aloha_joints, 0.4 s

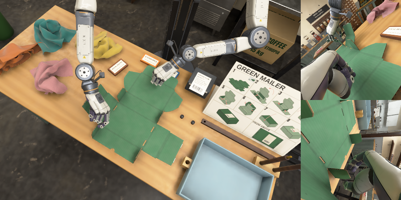R joints 88 45 -135 55 22 16 30, 733 -433 80, 57 -32 -76, 48 88 0, 31, tips 15 24 124, 23 70 125, 6 70 125, -10 40 66, -22 39 60. L joints 52 11 -90 89 14 -35 51, 487 -183 37, 18 -29 -94, -57 75 -34, 0, tips 21 -44 80, 17 -48 124, 6 -43 74, -10 -41 66, -22 -39 60. Torso joints 745. Base. Camera 997 -246 884, -43 5 -90, -3 100 7
[0.910, 0.191, -1.573, 1.546, 0.236, -0.606, 0.883, 0.00, 0.021, -0.044, 0.080, 0.017, -0.048, 0.124, 0.006, -0.043, 0.074, -0.010, -0.041, 0.066, -0.022, -0.039, 0.060, 1.541, 0.780, -2.355, 0.963, 0.389, 0.271, 0.529, 0.32, 0.015, 0.024, 0.124, 0.023, 0.070, 0.125, 0.006, 0.070, 0.125, -0.010, 0.040, 0.066, -0.022, 0.039, 0.060, 0.745, 0.000, 0.000, 0.000]

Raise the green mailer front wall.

[0.854, 0.168, -1.573, 1.457, 0.185, -0.540, 0.882, 0.00, 0.021, -0.044, 0.080, 0.017, -0.048, 0.124, 0.006, -0.043, 0.075, -0.010, -0.041, 0.066, -0.022, -0.039, 0.060, 1.426, 0.556, -2.497, 0.546, 0.243, 0.483, 0.852, 0.18, 0.015, 0.030, 0.123, 0.023, 0.066, 0.125, 0.006, 0.066, 0.125, -0.010, 0.040, 0.065, -0.021, 0.039, 0.059, 0.744, 0.000, 0.000, 0.001]
